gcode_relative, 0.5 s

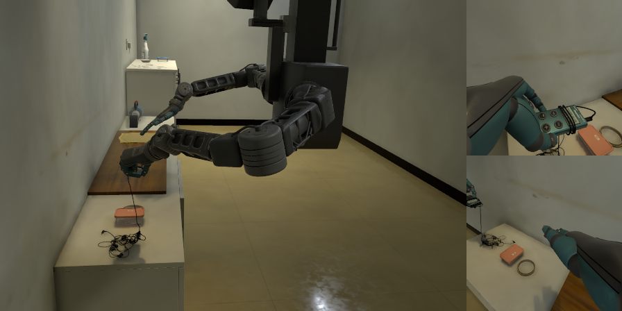R 452 -383 277, -13 42 -90, 96 29 0, 29, tips 55 104 74, 27 144 96, 4 154 102, -18 145 97. L 557 83 273, 6 -56 -82, -99 10 -14, 25, tips 16 -20 124, 16 -75 126, 6 -45 62, -10 -43 55. Base. Camera 452 1412 715, -15 -95 -28, -99 15 4

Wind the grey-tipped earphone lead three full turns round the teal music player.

T1 G91 G1 X0.0 Y0.0 Z0.0 A0.0 B0.0 C0.0 S29.1
T2 G91 G1 X-3.5 Y-4.1 Z-7.7 A-5.0 B-19.5 C15.1 S9.7
